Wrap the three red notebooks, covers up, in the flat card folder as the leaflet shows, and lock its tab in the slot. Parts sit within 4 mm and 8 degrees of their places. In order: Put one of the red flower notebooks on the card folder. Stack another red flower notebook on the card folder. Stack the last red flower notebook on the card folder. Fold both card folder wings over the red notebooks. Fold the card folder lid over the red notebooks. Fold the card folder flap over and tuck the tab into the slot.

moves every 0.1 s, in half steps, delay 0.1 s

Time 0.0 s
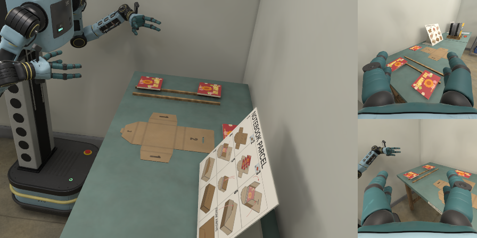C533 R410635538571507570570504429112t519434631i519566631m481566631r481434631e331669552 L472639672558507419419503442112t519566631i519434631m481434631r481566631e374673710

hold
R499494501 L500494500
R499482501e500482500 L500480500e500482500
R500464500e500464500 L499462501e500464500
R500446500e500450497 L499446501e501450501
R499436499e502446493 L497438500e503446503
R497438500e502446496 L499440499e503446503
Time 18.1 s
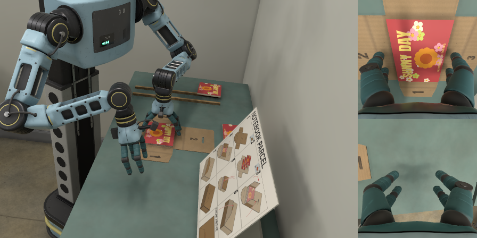C533 R483674455527595483495484401071t519456631i519543631m481543631r481457631e395643459 L500692531502600498400502508112t519572628i519428628m481428628r481572628e518642606

L583434518470500478500e521462572
L595438520472500477500
L604450520477500477500
L614462520486500481500
L621476519494498484500
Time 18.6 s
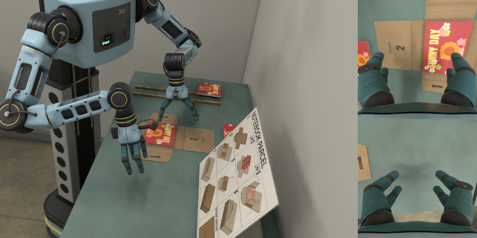C533 R483674455527595483495484401071t519456631i519543631m481543631r481457631e395643459 L517679534516596479402517506112t519572627i519428627m481428628r481573627e522634620

L625486520498498486500
L628496520502498487500
L628504520504498489500
L628508520505498490500
L628508520506496492500
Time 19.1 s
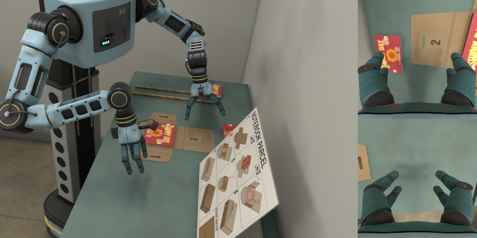C533 R483674455527595483495484401071t519456631i519543631m481543631r481457631e395643459 L544677538525594478404527505112t519572627i519428627m481428627r481573627e526626626

L622508520507498496500
L612508518507498499500
L590504514507498499500
L562502509506498500500
L532500506
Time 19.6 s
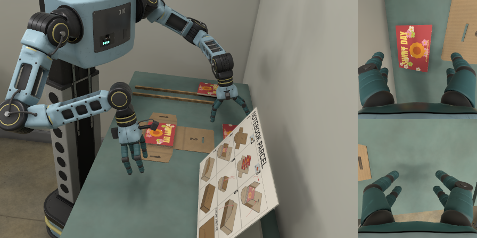C533 R483674455527595483495484401071t519456631i519543631m481543631r481457631e395643459 L569679542527595483404528505112t519572627i519428627m481428627r481573627e529623623

hold
hold
hold
L501508499503500503500
L504516496505500509500
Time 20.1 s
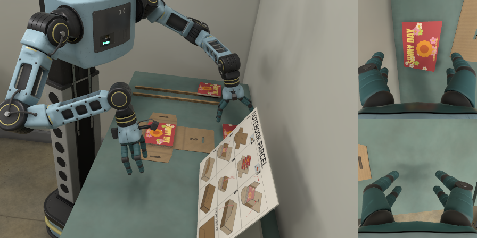C533 R483674455527595483495484401071t519456631i519543631m481543631r481457631e395643459 L574679542527595484404528505112t519572627i519428627m481428627r481573627e529623622

L510530491512500519500
L515542487517500528500
L517550483519500531500
L515554484519502531500
L509552486514502525500
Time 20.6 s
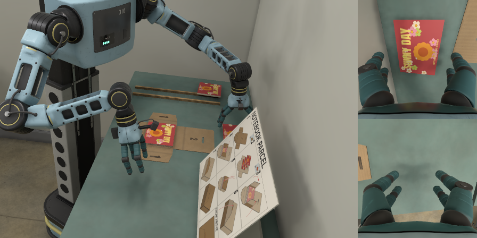C533 R483674455527595483495484401071t519456631i519543631m481543631r481457631e395643459 L576687540510599494401511507112t519572627i519428627m481428627r481573627e531624611

L505548493510500518500
L500538497
L500526500
L499514501
L499506501
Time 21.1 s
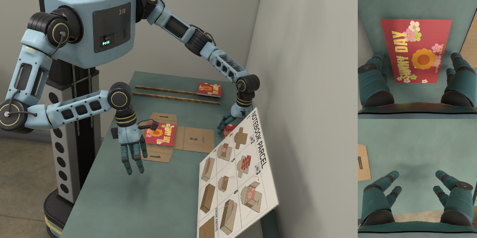C533 R483674455527595483495484401071t519456631i519543631m481543631r481457631e395643459 L577696539500600500400500507112t519572627i519428627m481428627r481573627e531625598

hold
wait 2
L499500501
L499504501
L499508501
L499510501
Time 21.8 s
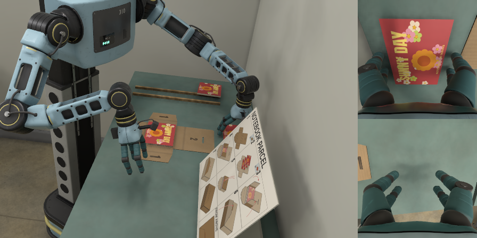C533 R483674455527595483495484401071t519456631i519543631m481543631r481457631e395643459 L577697539500600500400500507112t519572627i519428627m481428627r481573627e531626598

L499510501
L499510501
L499510501
L499508501
L499508501t500498501i500504502m500504502r500494503
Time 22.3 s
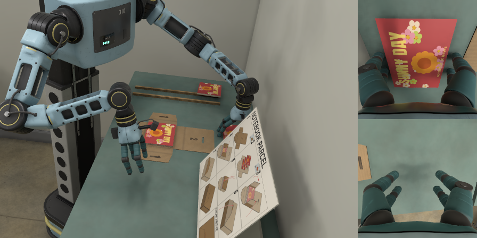C533 R483674455527595483495484401071t519456631i519543631m481543631r481457631e395643459 L577699539500600500400500507112t519572627i519428627m481428627r481573627e530626597

L499498501t500491504i500514506m500514506r500484506
Lt500484505i500525507m500525507r500474507
Lt500482505i500527507m500528507r500471507
Lt500478505i500531505m500532505r500467505
Li500530504r500468504
Lr500468504
Lt500486504i500523504m500523504r500476504
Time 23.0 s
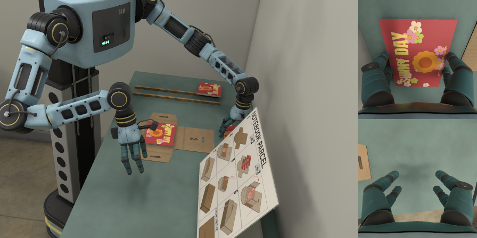C533 R482674455527595483495484401071t519456631i519543631m481543631r481457631e395643459 L577698538500600500400500507110t519563631i519437631m481437631r481563631e530626597

Lt500482504i500529504m500529504r500471504
Lt500481504i500530504m500530504r500469504
hold
Lm500531504
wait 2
L500496503
L497486503
L486464502496500496500
L470444502491500487500
L446434502483500478500
L426432501479500470500
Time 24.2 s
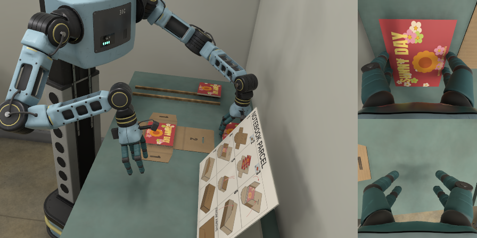C533 R483674455526595483495484401071t519456631i519543631m481543631r481457631e395643459 L576694538503600498400503507109t519563631i519437631m481437631r481563631e531626602

L409434500475502469500
L400438498473502470500
L390448496477502477500
L379460493484502488500
L369474494489502499500
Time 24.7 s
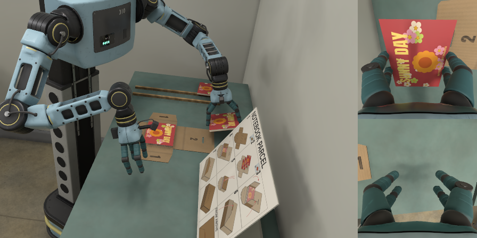C533 R483674455527595483495484401071t519456631i519543631m481543631r481457631e395643459 L558680538525595482404526505109t519563631i519437631m481437631r481563631e528624623

L363484493493502507500
L360494493496502511500
L357504493499502514500e482536486
L357508493502502517500
L357512493506502519500
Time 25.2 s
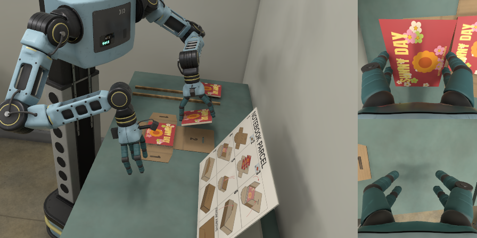C533 R483674455527595483495484401071t519456631i519543631m481543631r481457631e395643459 L530677536522594476403524505109t519563631i519437631m481437631r481563631e525628625

L362514492512502519500
L372514491516502521500
L398512494516500518500
L427506496512500513500
L459504499
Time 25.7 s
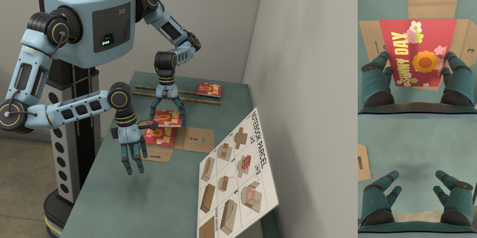C533 R483674455527595483495484401071t519456631i519543631m481543631r481457631e395643459 L503680534509598483401511507109t519563631i519437631m481437631r481563631e521637615

hold
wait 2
L499498501
hold
L500504500501500501500
L502516496507500505500
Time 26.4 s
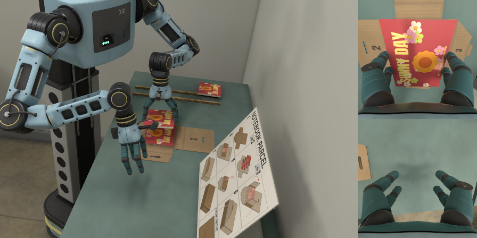C533 R483674455527595483495484401071t519456631i519543631m481543631r481457631e395643459 L497681534506599486401507507109t519563631i519437631m481437631r481563631e520639612

L504536489514500506500
L504554483519502510500
L504562483521500508500
L502558487514500506500
L500546494508500503500e485514486
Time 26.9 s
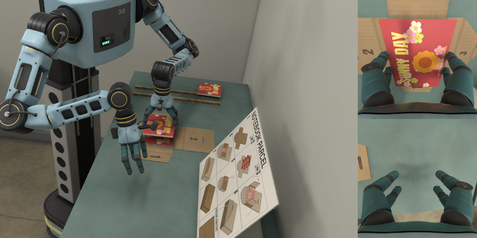C533 R483674455527595483495484401071t519456631i519543631m481543631r481457631e395643459 L498689532501600496400501508109t519563631i519437631m481437631r481563631e519641607

L500530500
L499516501t500491503i500515504m500515504r500484504
Lt501500500i500499500m500499500r500499500
Lt500502500i500498500m500498500r500502500
Lt500504499i500497499m500497499r500504499
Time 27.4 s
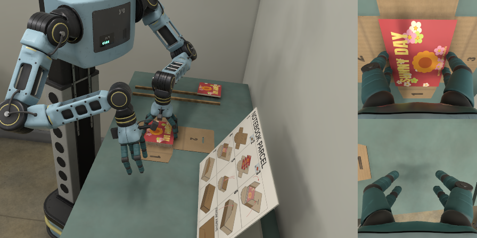C533 R482674455527595483495484401071t519456631i519543631m481543631r481457631e395643459 L498696531500600500400500508111t519564631i519436631m481436631r481563631e517642605

Lt500507497i500494497m500494497r500507497
Li500494497m500494497
Li500496498m500496498r500504498
Lt500501500
hold
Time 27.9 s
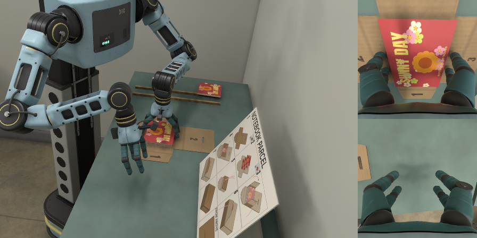C533 R483674455527595483495484401071t519456631i519543631m481543631r481457631e395643459 L498696531500600500400500508112t519571628i519429628m481429628r481571628e517643605

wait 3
L499490501
L501480504499500499500i500499500m500499500r500501500
L513462512496500496500
L531450523491500492500t500501499m500499499
L557442540485502486500
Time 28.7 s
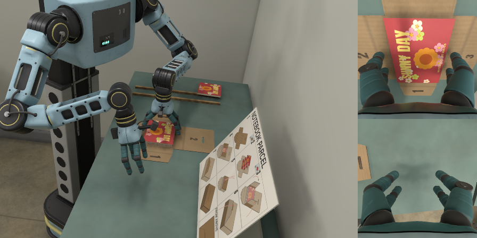C533 R483674455527595483495484401071t519456631i519543631m481543631r481457631e395643459 L500692532501600499400501508112t519571628i519428628m481428628r481572628e518642606

L580442557480502480500
L594444569477502477500
L599448578477502477500
L598460587486502481500
L595470595495502483500
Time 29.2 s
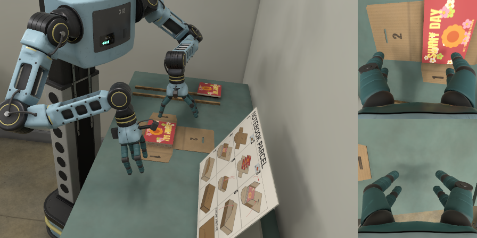C533 R483674455527595483495484401071t519456631i519543631m481543631r481457631e395643459 L517680544514598484402516508112t519572627i519428628m481428627r481572628e523630625

L590480602502500485500
L589486606508500488500
L584490610512500489500
L581494613513500491500
L569496618513500491500
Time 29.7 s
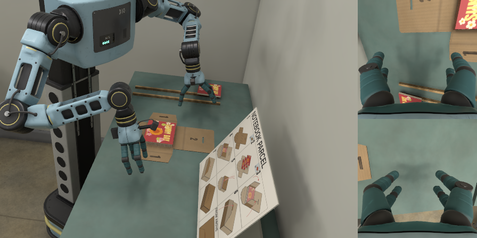C533 R483674455527595483495484401071t519456631i519543631m481543631r481457631e395643459 L537677566523596486404525510112t519572627i519428628m481428627r481572628e520611647

L554498624515500492500
L538502630514500495500
L526504635516500497500
L520506637514500498500
L519504639514500498500
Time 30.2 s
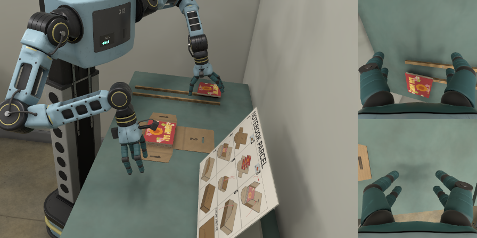C533 R483674455527595483495484401071t519456631i519543631m481543631r481457631e395643459 L547677593527596496405528513112t519572627i519428628m481428627r481572628e511592659

L517504640511500501500
L519502639507500502500
L519500636504502504500
L519498627501502504500
L515496601500502503500
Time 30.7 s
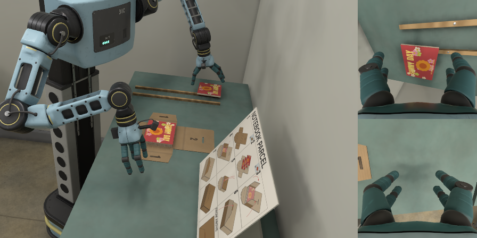C533 R483674455527595483495484401071t519456631i519543631m481543631r481457631e395643459 L551678622526597501405526515112t519572627i519428628m481428627r481572628e501573662

L511498573
L506498540
hold
hold
hold
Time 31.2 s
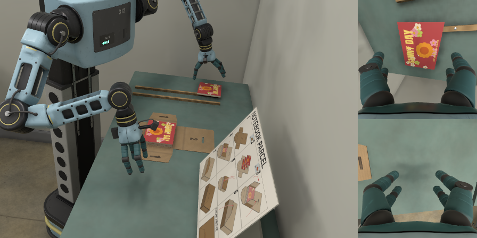C533 R483674455527595483495484401071t519456631i519543631m481543631r481457631e395643459 L553678634525597501404525516112t519572627i519428628m481428627r481572628e498567661

hold
hold
hold
L496498498
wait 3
L501508501498500507500
L504518502496500514500
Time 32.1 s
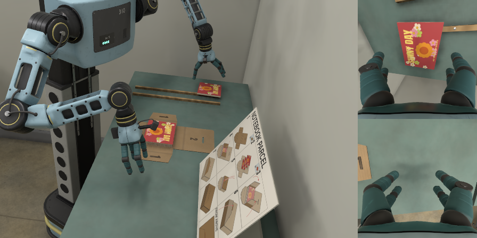C533 R483674455527595483495484401071t519456631i519543631m481543631r481457631e395643459 L553678634525597501404525516112t519572627i519428628m481428627r481572628e497567661

L511538504492502524500
L517552504490502531500
L518562503487502533500
L514564501487500530500
L507558496490500519500
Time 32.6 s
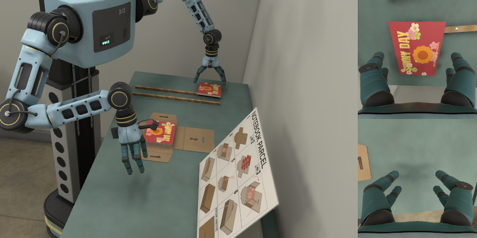C533 R483674455527595483495484401071t519456631i519543631m481543631r481457631e395643459 L556688634506600494401507516112t519572627i519428628m481428627r481572628e504576661

L502550496495500510500
L499536496
L499522499
L497510500
L497504500
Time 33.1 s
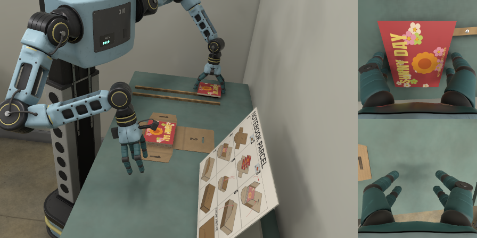C533 R483674455527595483495484401071t519456631i519543631m481543631r481457631e395643459 L557697634499600491401501515112t519572627i519428628m481428627r481572628e508587660

hold
Lt500495503i500507503m500503502r500493503
Lt500489504i500513503m500509504r500487503
Lt500489503i500513503m500510504
Lt500492501i500500499m500509502
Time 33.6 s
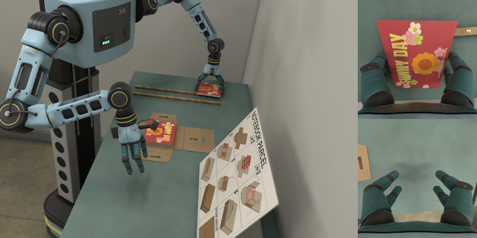C533 R483674455527595483495484401071t519456631i519543631m481543631r481457631e395643459 L556697633499600491401501515112t519565630i519435630m481432629r481565630e508587660

Lt500498501i500505502m500504502r500496502
Lt500492503i500517505m500514504r500486504
Lt500485504i500529506m500526506r500476505
Lt500480504i500534505m500532505r500468504
Lm500531505
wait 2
L499492501
L497480500
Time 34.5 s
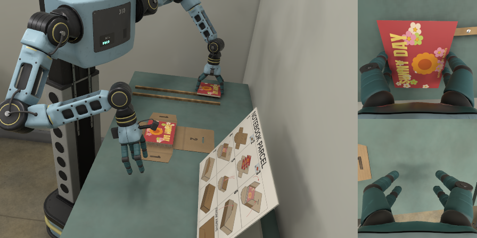C533 R483674455527595483495484401071t519456631i519543631m481543631r481457631e395643459 L556697634500600491401501515110t519562631i519436630m481436631r481562631e508587660

L495462491502500496500
L491448478506498489500
L484438458511498479500
L478436439514496471500e477452504
L474438422513496467500
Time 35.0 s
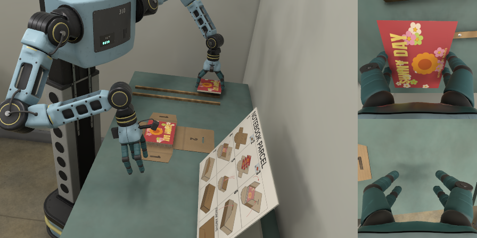C533 R483674455526595483495483401071t519456631i519543631m481543631r481457631e395643459 L556690631505600494401506515110t519562631i519436630m481436631r481562631e506580661

L473440409512494465500
L475450399506494471500
L477460390500494479500
L480474381492494488500
L481484376488496495500
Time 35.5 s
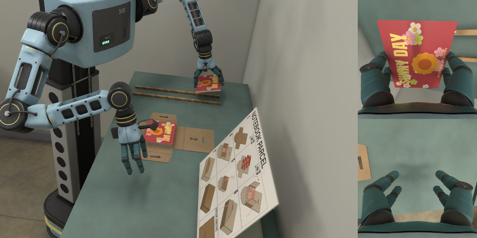C533 R483674455526595483495484401071t519456631i519543631m481543631r481457631e395643459 L551678612526597503404526512110t519562631i519436630m481436631r481562631e504578661

L478496373484496500500
L475500372483496502500
L468500373484496503500
L461496377484496503500
L452490385486496505500
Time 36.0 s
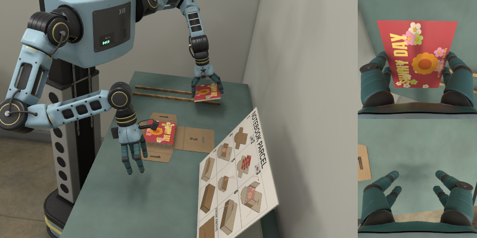C533 R483674455527595483495484401071t519456631i519543631m481543631r481457631e395643459 L547677585527596494404527506110t519562631i519436630m481436631r481562631e513596657

L448486396486496505500
L455486419490498504500
L465488445493498504500
L479492470496500501500
hold
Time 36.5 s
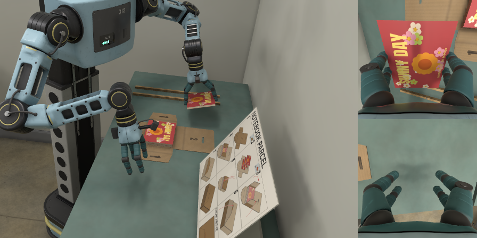C533 R483674455527595483495484401071t519456631i519543631m481543631r481457631e395643459 L538675565524596487403525502110t519562631i519436630m481436631r481562631e519612648

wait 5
L499500501
hold
hold
L499498501
Lt500480504m500529505
hold
B500499500
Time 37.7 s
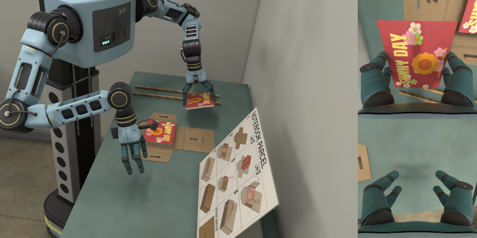C533 R483674455527595483495484401071t519456631i519543631m481543631r481457631e395643459 L537675563524596486403524502110t519562631i519436630m481436631r481562631e519613647

B496493498
B489481496
B482468493
B476458491
B473452490
